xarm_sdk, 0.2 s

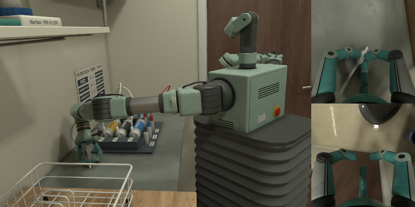R 274 -310 141, -24 -5 -97, 93 25 -25, 33, tips 0 -24 133, 21 13 133, -21 12 132. L 455 503 13, -50 17 -85, -67 54 51, 11, tips 0 11 129, 13 -7 132, -13 -4 131. Base. Camera -536 898 552, 76 -59 -27, -63 -77 -6
right.set_servo_cartesian([273.9, -310.4, 140.6, -165.5, -0.7, 105.0])
right.set_gripper_position(195)
right.move_thumb(0.0, -24.4, 132.5)
right.move_index(20.8, 12.5, 132.7)
right.move_middle(-21.0, 12.1, 132.5)
left.set_servo_cartesian([455.0, 502.9, 13.5, 149.1, -9.0, -123.6])
left.set_gripper_position(63)
left.move_thumb(0.0, 11.4, 128.8)
left.move_index(12.9, -6.5, 131.6)
left.move_middle(-13.4, -3.6, 131.2)
base.move(0.0, 0.0, 0.0)

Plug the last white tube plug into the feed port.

right.set_servo_cartesian([273.8, -310.6, 140.6, -165.5, -0.7, 105.0])
right.set_gripper_position(196)
right.move_thumb(0.0, -24.7, 132.8)
right.move_index(21.3, 12.2, 132.1)
right.move_middle(-21.7, 12.4, 132.5)
left.set_servo_cartesian([454.4, 503.7, 29.0, 149.1, -9.0, -123.6])
left.set_gripper_position(0)
left.move_thumb(0.0, 9.3, 128.7)
left.move_index(-2.1, -0.5, 119.6)
left.move_middle(2.5, -0.7, 120.0)
